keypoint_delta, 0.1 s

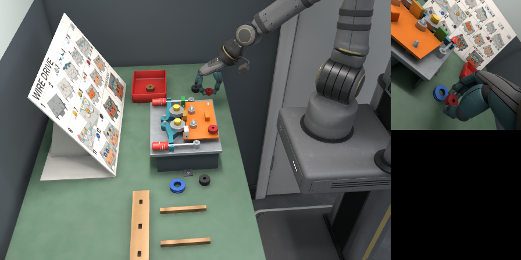R 41 702 993, 0 100 0, -100 -1 6, 19, tips 13 22 104, 20 53 105, 5 54 105. Base. Camera 1583, 0 66 76, 100 0 0

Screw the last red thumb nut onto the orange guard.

R499481473482500513517500485t501514496i499493498m499494498 B500500500
